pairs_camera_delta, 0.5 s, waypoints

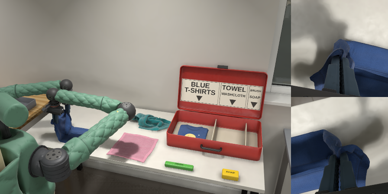R -610 167 1962, -7 88 47, -95 -20 24, 5. L -562 104 2090, -7 88 47, 95 20 -25, 3. Base. Camera 1146, -3 -90 -44

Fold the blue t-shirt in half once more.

R: position x=+54 y=-5 z=-27 rotation rx=+0.9 ry=-1.5 rz=+3.0 grip=-1 | L: position x=+55 y=-6 z=-27 rotation rx=+1.2 ry=-1.3 rz=+3.5 grip=+2
